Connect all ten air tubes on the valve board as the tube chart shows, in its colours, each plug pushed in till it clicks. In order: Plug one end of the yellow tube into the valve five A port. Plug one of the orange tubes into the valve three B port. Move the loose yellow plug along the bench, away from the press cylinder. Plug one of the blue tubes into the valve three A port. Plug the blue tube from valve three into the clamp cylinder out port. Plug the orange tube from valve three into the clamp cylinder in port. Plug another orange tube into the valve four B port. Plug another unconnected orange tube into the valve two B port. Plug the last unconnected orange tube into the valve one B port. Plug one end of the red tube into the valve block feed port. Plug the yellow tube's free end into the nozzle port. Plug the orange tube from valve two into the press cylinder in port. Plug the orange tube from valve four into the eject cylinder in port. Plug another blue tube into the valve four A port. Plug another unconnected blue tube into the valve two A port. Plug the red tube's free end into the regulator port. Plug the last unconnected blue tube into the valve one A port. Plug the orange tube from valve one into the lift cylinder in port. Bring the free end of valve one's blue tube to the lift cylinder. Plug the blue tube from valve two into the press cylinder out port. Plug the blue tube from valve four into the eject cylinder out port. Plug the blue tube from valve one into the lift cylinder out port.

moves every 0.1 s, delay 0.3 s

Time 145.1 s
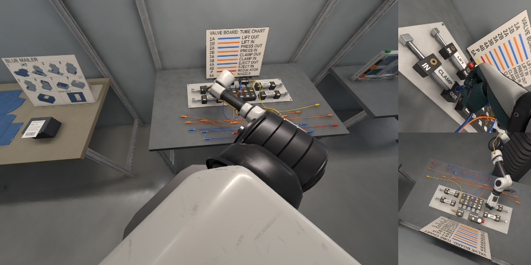C560 R533655410525597506474500597006t517531606i518561607m506543573r490540565l479539559e564603311 E455560

R491466496499502504500
R479471488499504508500
R465483477498505511500
R454496469498506514500
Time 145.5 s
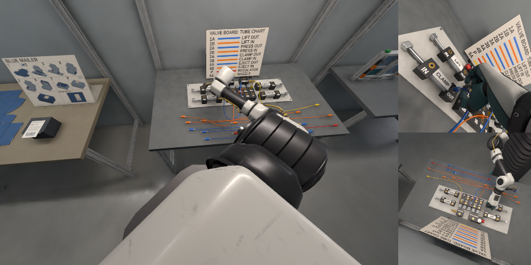C560 R531646410523597506476499597010t517529606i518565608m506544575r490540566l479539559e568598314 E455560

R450502466498506515500
R449506465498506516500
R449507465498506516500
R450510466498507516500
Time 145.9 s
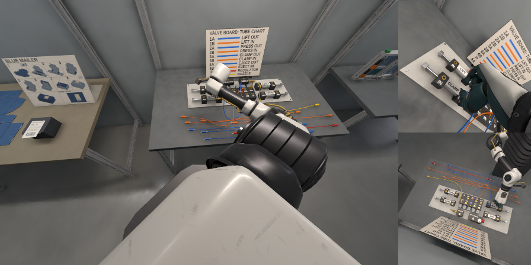C560 R515643399506600503483498599010t517529606i518565608m506544575r490540566l479539559e567602311 E455560

R450514466497507516500
R451520467497506515500
R455526469498506514500
R461532474499505512500
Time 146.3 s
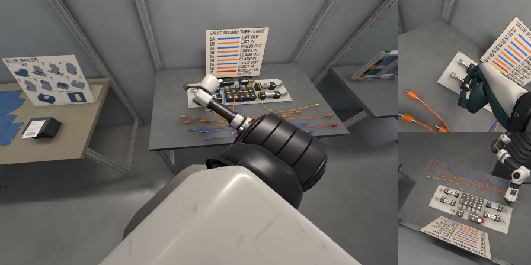C560 R494647386485599501493498600010t517529606i518565608m506544575r490540566l479539559e556615301 E455560

R470534479499504510500
R480531486499502506500
R489525492499501504500
R496513497
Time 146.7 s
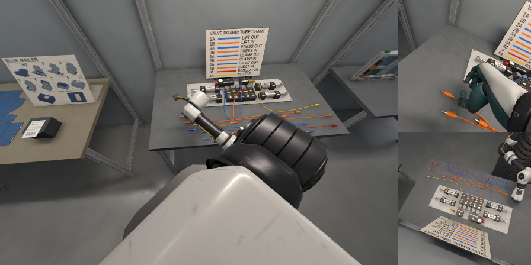C560 R479659377469595500500499600010t517529606i518565608m506544575r490540566l479539559e542625288 E455560

R499505498
hold
hold
hold
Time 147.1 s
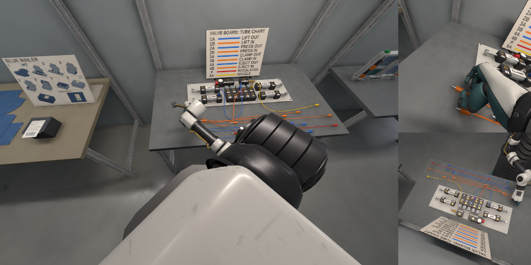C560 R476666374465594500500500600010t517529606i518565608m506544575r490540566l479539559e539626284 E455560

R498504501500502500500
R498509502501503499500
R498513502501503499500
R499512500500502500500
R499510499
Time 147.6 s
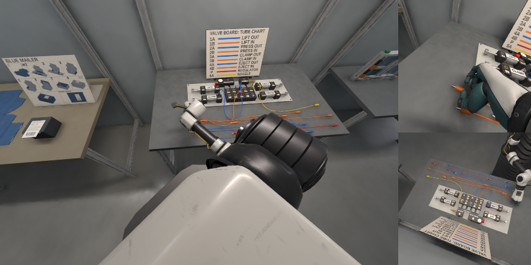C560 R476667375466594500502500600010t517529606i518565608m506544575r490540566l479539559e538627284 E455560

R499506500500501500500
R499503500
R499500501
R499500500
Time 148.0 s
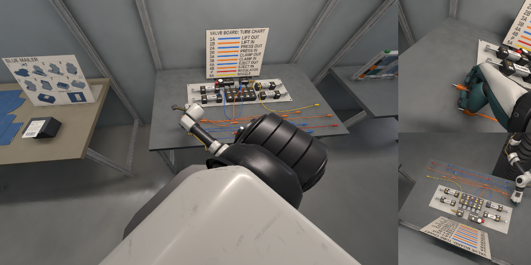C560 R475672375466594501504500600010t517529606i518565608m506544575r490540566l479539559e536627283 E455560

R500501501
hold
hold
hold
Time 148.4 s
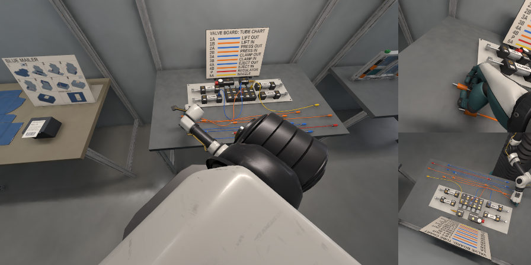C560 R475673376466594502505500600010t517529606i518565608m506544575r490540566l479539559e536627283 E455560

hold
hold
Rt500505500i500495500
R499500498
Ri500495500
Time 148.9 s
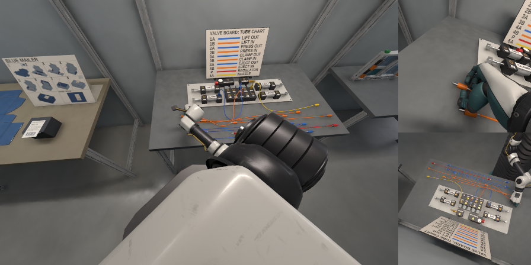C560 R475673376466594502505500600009t517529606i518565608m506544575r490540566l479539559e536627283 E455560

Ri501495500
Rt500497500i500499500
Rt500500499i500498498m500500498r500500498l500500499
Ri500498498m500500497r500500497l501500497
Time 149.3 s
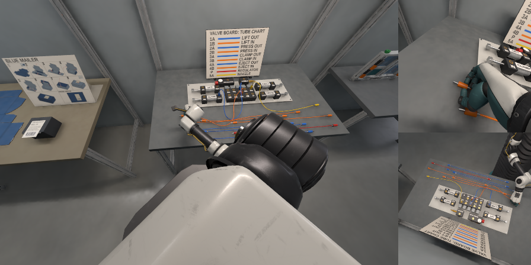C560 R475673376466594502505500600003t517534606i518560608m506544575r490540566l479539559e536627283 E455560

Rt501504499i501497499m500500497
Rt500503499m500500497r500500497l501501497
R500495499t501506498i501494498m500500497r500500497
R499489499t501510496i502491496m500500497l500500498
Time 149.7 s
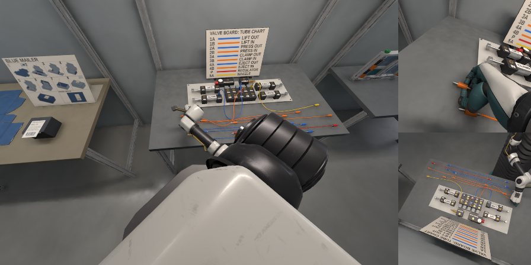C560 R475673375466594502505500600003t518533605i518559607m506544572r490540564l479539557e536627283 E455560

R499477500501499497500i501491495m500500497r500500497l500500498
R499465500501498492500t500505497i500495497m500500497l500500498
R502456501502497487500t501504498i500496498m500500497r500501497l500501498
R508453504502496482500m500500497l500501498
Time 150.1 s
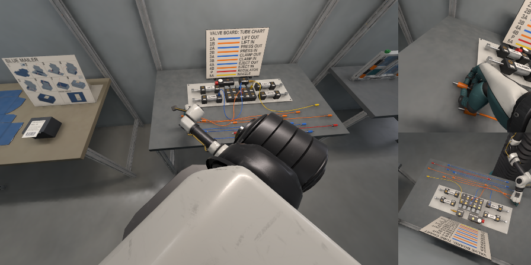C560 R475671375466594501505500600001t518534606i520558607m507544569r490540561l479540555e536627283 E455560

R518458508502495479500t501506497i501494497m500500497
R527467512502495478500t500507496i501492496m500501498r500501499l500501499
R533477514502495478500t501509496i502491496
R535484516503496478500t500507496i501493496m500501499r500501499
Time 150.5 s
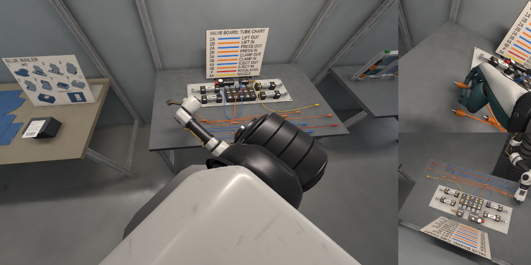C560 R478655376484599503500497600001t518534606i519558607m507544565r490541557l478541552e533626288 E455560

R535489516503496478500t500504498i501496498r500501499
R534491517502495479500
R532492519502495479500r499501499
R530492522502496479500
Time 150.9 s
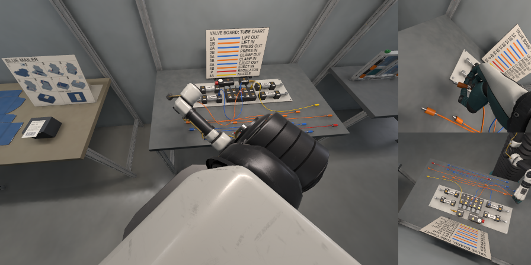C560 R492647382513599506493495600002t518534605i518558607m507545563r490542557l478542551e535623295 E455560

R527491525503496478500i501495497
R523487530503495478500i500495498r500501500
R516486533503495478500t501505498i501494497
R509487536503495479500t501506497i501493497
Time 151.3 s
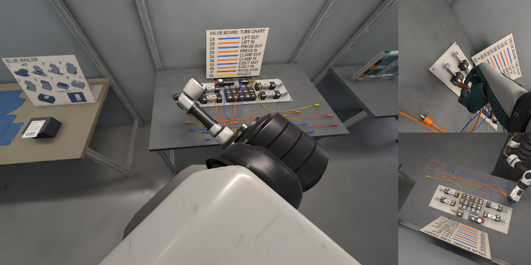C560 R506645390539592509486496599002t518534605i519558607m507545563r490543556l478542551e536621301 E455560

R504500532503496480500t501508496i502492495
R501519522502496482500t501509495i502491495
R499532510502497486500t501510494i502490494
R498531504502497492500t501511494
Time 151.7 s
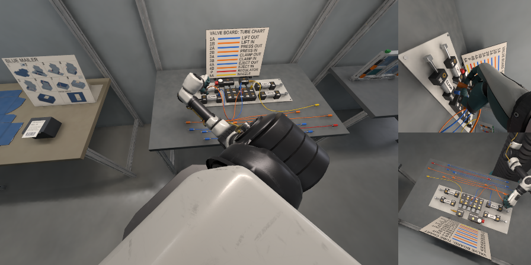C560 R513640404563576516478498598002t518534606i519558607m507545563r490543556l478542551e529617308 E455560

R499520501501498497500t501512495i502488494
Rt500508497i501491496
R500501498500500500500t500505498i498494498l500500499
R499499498
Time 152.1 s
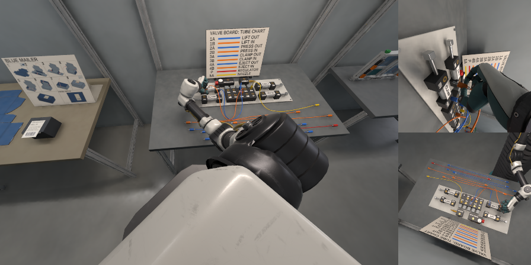C560 R514650409574565519475500597001t518535605i519558607m507545563r490543556l478542551e523617307 E455560

Rt502505498
hold
hold
hold
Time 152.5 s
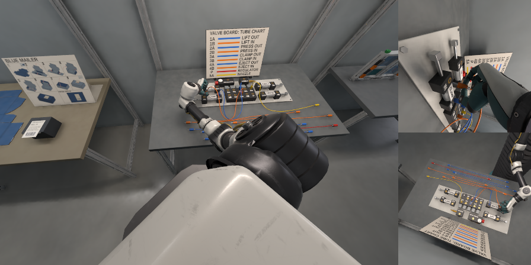C560 R513652409574564519475500597002t517534606i518558608m507545563r490543556l478542550e523618307 E455560

hold
R501500501
R502503503i501495497
R502504502i501496498
R500504500
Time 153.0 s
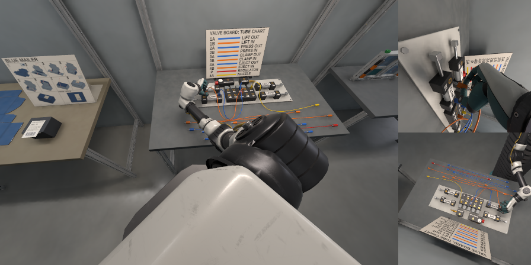C560 R513652409574564519474500597002t518534606i518557608m507545563r490543556l478542550e523618307 E455560

R498503497t501505498
R496502496
R495501495
R493501496500500500500t501506497i501494497l501500501
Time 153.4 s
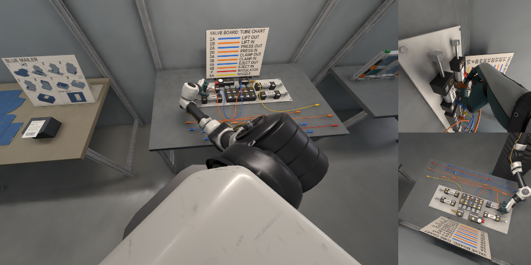C560 R514654410574564519475500597002t518534606i519558608m507545563r490543556l478542550e522617308 E455560

R491502496t501507496i501493496
R491501497t501508496i501492496
R494502497t501507497i501493496
R497504498t502508497
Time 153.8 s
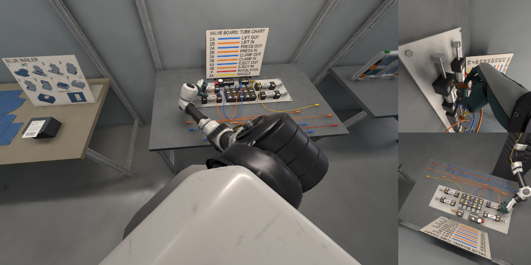C560 R512654409574564519475500597002t518534606i519558608m507545563r490543556l478542551e520617307 E455560

Rt502509496i502491496
Rt503510495i502490495
hold
hold
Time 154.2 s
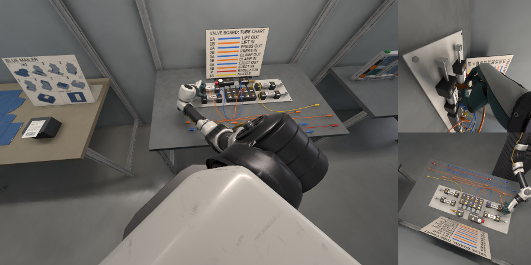C560 R510655409574564520474500597002t517534606i518558608m507545563r490543556l478542551e519617307 E455560

R501502498t504515492i503486491m500500501
R501503497t504520488i504481487
R501506497
R500507497t504521488m500500499
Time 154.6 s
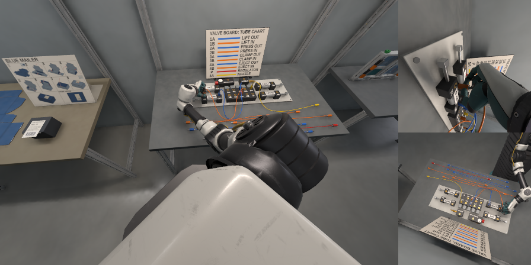C560 R510655409574564520474500597002t517534606i518558608m507545563r490543556l478542551e519617307 E455560

R500510497
R500512497i504480487
R501514497
R501516497
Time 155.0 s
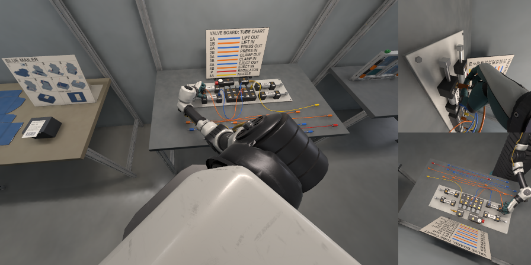C560 R510656409574564520474499597001t517535606i518558608m507545563r490543556l478542551e519618307 E455560

R501515497t504520488i504479486
R502516496
R503516497
R503516496
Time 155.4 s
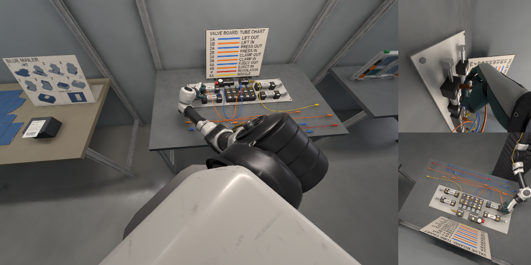C560 R510658409574564521474499597001t515535605i519558608m507545562r490543556l478542551e519618308 E455560

hold
R502513496
hold
hold
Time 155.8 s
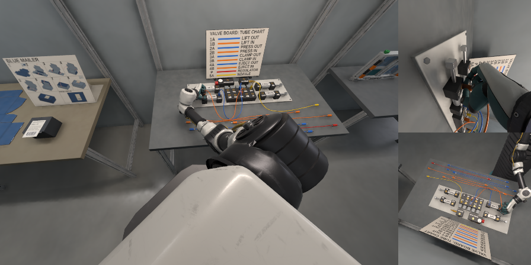C560 R510660409574564521474498597001t513536604i519558608m507545562r490543556l478542551e519618308 E455560

R501505498i504479486
R500498499t506514493i503485490m500499503r500499501l500499501
R499495499t505503499i501497497m500498507r500499504l500499503
R499494498t504495502i499505499m500500508r500496507l501498507
R496491498t503493503i499507500m500501507r500498508l501499505
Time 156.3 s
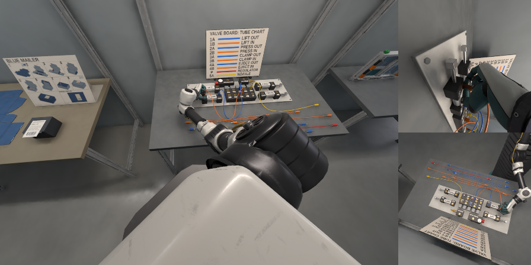C560 R510660409574565520474499597001t513536605i519558608m507545563r490543556l478542551e519618308 E455560

R493486497t502493503i498507500m500500506r500499507l500500502
R487478495500501504500t500497500i499503500m500500502r500501505l500500502
R484472493498501510500t500500499m500500502r500500502l500499503
R482466490497502516500i500499500m500500501
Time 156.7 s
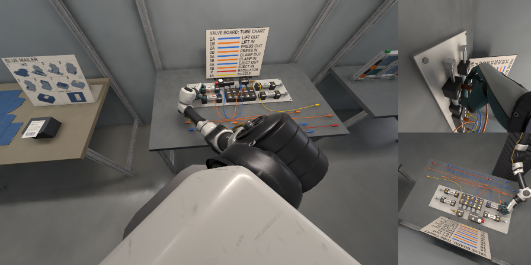C560 R509658408574564520474500597008t517530607i518563608m507544572r490540564l479540557e518618306 E455560

R484466485497503518500r500500499
R486473477497503520500
R489482471496503521500
R491492467496503521500
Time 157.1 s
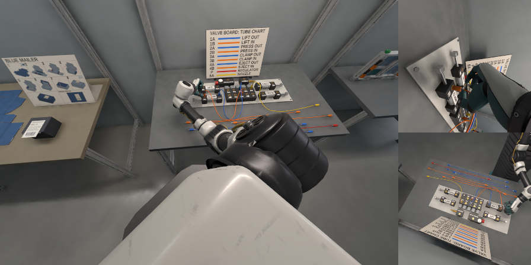C560 R503648405564575517476499597010t518529607i517565608m507544574r490540567l478539560e519618306 E455560

R492498466496503521500
R493503467496503521500
R493504468496503521500
R492506468496503521500
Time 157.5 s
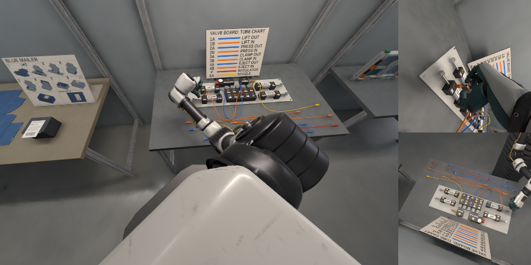C560 R498643395542590511481497598010t518529607i518565608m507544574r490540566l478539560e527621301 E455560

R491508469496503521500
R491511470496503521500
R490513470496503521500
R489518471496503521500
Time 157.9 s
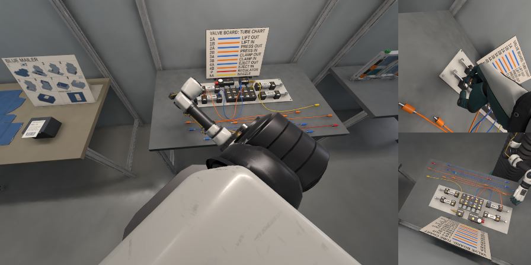C560 R494646382515599506485497599010t518529607i518565608m507544574r490540566l478539560e539623294 E455560

R488523473496503521500
R488528476496502519500
R490531479497502517500
R493529486498502512500
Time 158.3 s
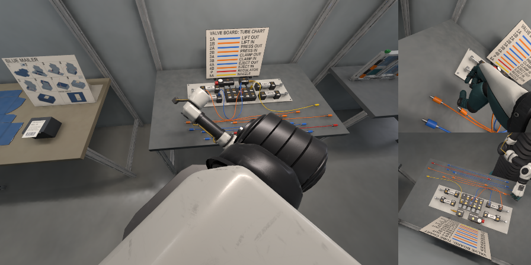C560 R488652371487599501490498599010t518529607i518565608m507544574r490540566l478539560e550623286 E455560

R495524491499501508500
R497514497
hold
R499500499
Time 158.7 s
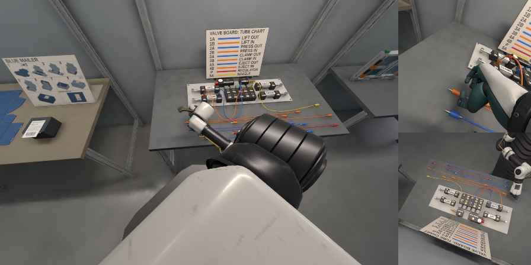C560 R484663364468595498493500600010t518529607i518565608m507544574r490540566l478539560e553624278 E455560

hold
hold
R498504500500501500500
R497509501500502500500
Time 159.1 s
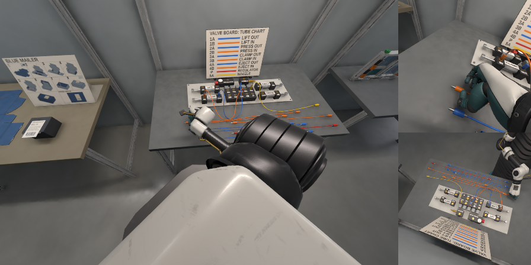C560 R484666363466594498493500600010t518529607i518565608m507544574r490540566l478539560e553624277 E455560

R497513500
R498513500
R499512500500501500500
R499509502
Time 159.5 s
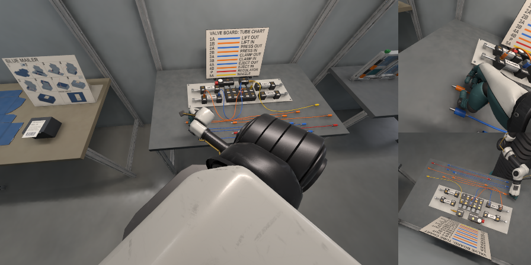C560 R483668364466594498494500600010t518529607i518565608m507544574r490540566l478539560e551625276 E455560

R499505501
hold
hold
hold
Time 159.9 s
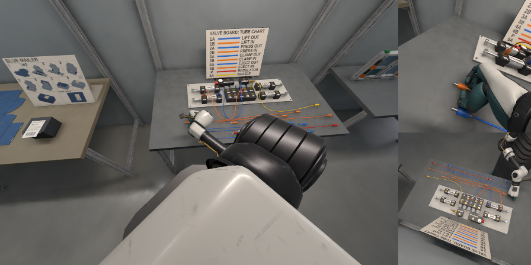C560 R483673364466594498495500600010t518529607i518565608m507544574r490540566l478539560e549626275 E455560

Rt500504500i501495500
hold
Ri501495500
Rt499503500i500495500
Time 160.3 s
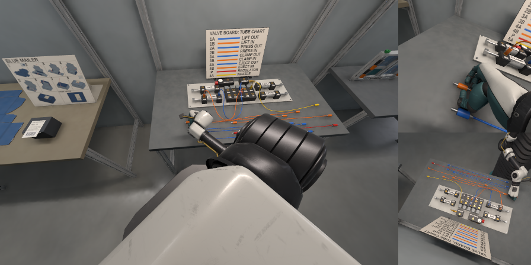C560 R483673364466594498495500600009t518530606i518564608m507544574r490540566l478539560e549626275 E455560

Ri500495500
Rt500499499i500499499m500500499r500500499l501500499
Rt500501498i500498498m500500497r500500497l501500497
hold
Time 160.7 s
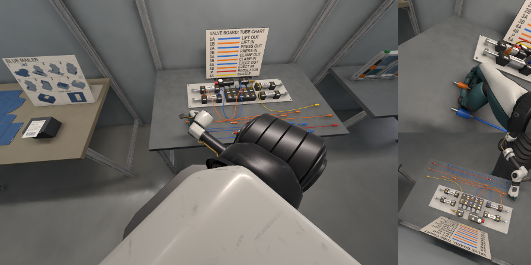C560 R483673364466594499495500600003t518533607i518559608m507544574r490540566l478539560e549626275 E455560

Rt500503499m500500497r500500497l501500497
Rt500501500i500498500m500500497r500500497
Rm500500497l500501498
Rr500501498
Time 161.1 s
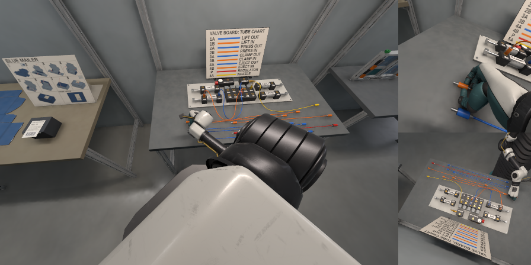C560 R483673364466594499495500600003t518533605i518558607m507544571r490540563l479539557e549626275 E455560

hold
hold
R499493500502499500500t500503499i501496498m500500499
R499484500504498499500t500506498i501493497m500500497r500501498l500501498
R499471500507496499500r500501497
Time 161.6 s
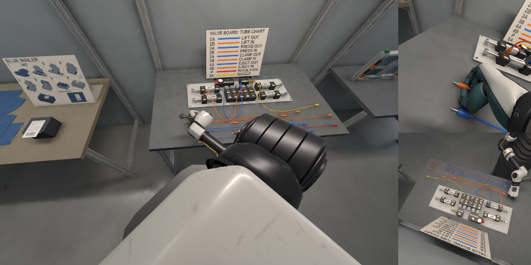C560 R483673364466594499495500600003t518533606i518558608m507544569r490541561l479540555e549626275 E455560

R501463500509494498500t501507497i502493497m500500497l500501498
R507458502512492494500i501493497m500501498r500501497l500501498
R514460504513492490500m500501498
R520467505512492486500m500501498
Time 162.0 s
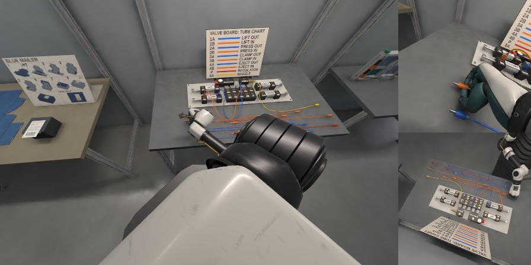C560 R484664364467594505491492599002t517533606i519557608m507544565r490542558l478541553e553625275 E455560

R523475506511493484500
R524481507510494483500
R525484508509494482500
R525486507508494481500
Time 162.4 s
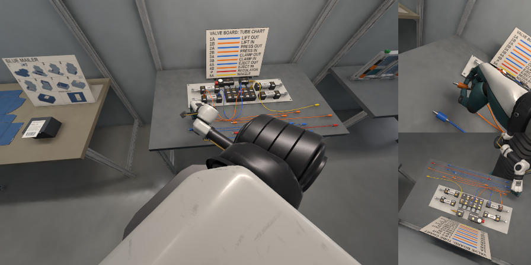C560 R491651367482597517478479595002t518534606i518557608m507545563r490543556l478542551e562620278 E455560

R525488507507495481500
R524489507507495480500
R524491507507496480500
R524491507507496480500
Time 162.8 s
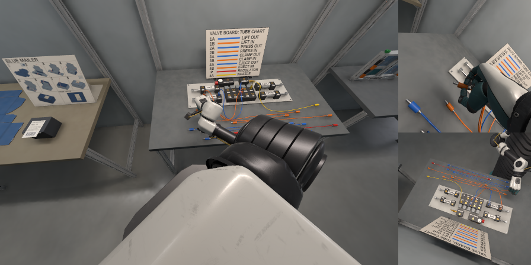C560 R502646370504596527465476590002t518534606i518557608m507545563r490543556l478542551e570615283 E455560

R525492507506496480500
R524492506505496480500
R524493506505497479500
R524493506505497479500
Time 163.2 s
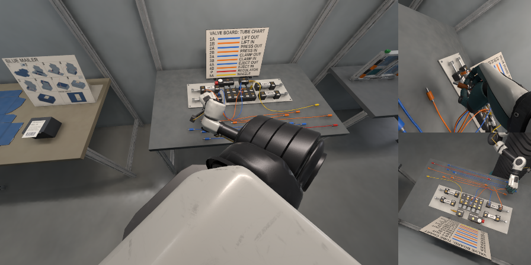C560 R513643373526589536454479586002t518534606i518557608m507545563r490543556l478542551e575611286 E455560

R524493506505498479500
R525493506505498479500
R525494505504498480500
R527494505504498479500
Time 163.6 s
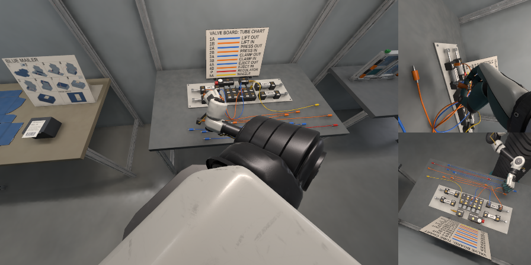C560 R524640376548576543445487583002t518534606i518557608m507545563r490543556l478542551e578607288 E455560

R526494505504499479500
R527495505504500479500
R528495505503500479500
R529495505503500479500
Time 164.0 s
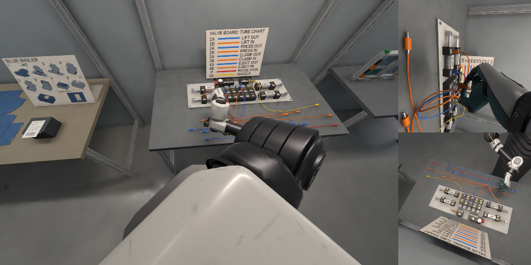C560 R535637378565558548441499581002t518534606i518557608m507545563r490543556l478542551e582603289 E455560

R530496504503501478500
R531497504502502479500
R532498503502502479500
R534497503501502479500
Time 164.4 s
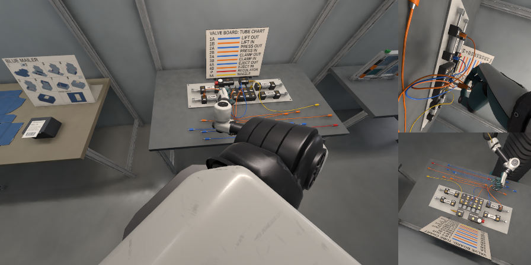C560 R547635380579536550443512581002t518534606i518557608m507545563r490543556l478542551e585599290 E455560

R536499503501503479500
R538498504501504479500
R541499505501505479500
R546500509500505480500
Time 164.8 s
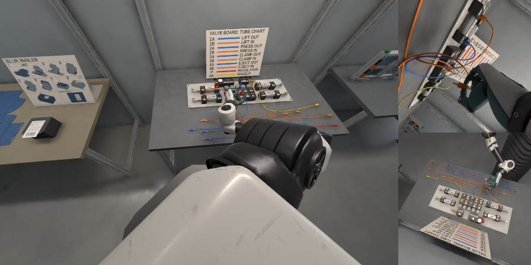C560 R561634381587512548451526583002t518534606i518557608m507545563r490543556l478542551e588595291 E455560

R549501514499506483500
R541502525500506493500
R531502534500505503500
R515501540501503513500t501508496i502492496
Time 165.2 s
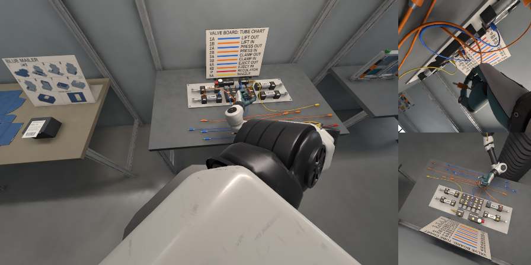C560 R579633385590489542464537586002t518534606i518557608m507545563r490543556l478542551e590591293 E455560

R503499539501501519500t501509495i502491495
R495496537502500522500t501511494i502490494
R494494535502500522500t502512494i502488493
R495496531502500521500t502514493i502487492
